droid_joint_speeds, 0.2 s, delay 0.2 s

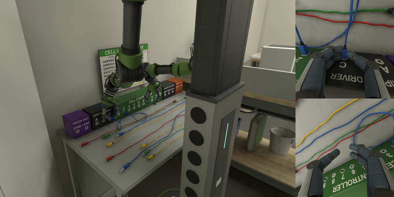R joints -14 -5 88 -28 -103 -52, 396 -184 884, 8 8 -99, 41 91 11, 23, tips 0 -21 145, 12 19 146, -12 20 147. L joints -24 11 63 -32 -87 -62, 480 90 849, 3 -10 -99, 4 99 -10, 7, tips 0 12 144, 12 -13 146, -12 -12 146. Torso joints 826. Base. Camera -419 670 1397, 65 -65 -38, -71 -70 -2

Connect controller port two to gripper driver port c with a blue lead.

[0.00, -0.01, 0.01, 0.00, 0.00, 0.00, 0.82, 0.000, 0.000, 0.000, 0.000, 0.000, 0.000, 0.000, 0.000, 0.000, 0.00, -0.01, 0.02, 0.00, -0.01, 0.00, 0.88, 0.000, 0.013, 0.004, 0.000, -0.016, 0.002, 0.000, -0.019, 0.001, 0.000, 0.002, 0.000, 0.00]
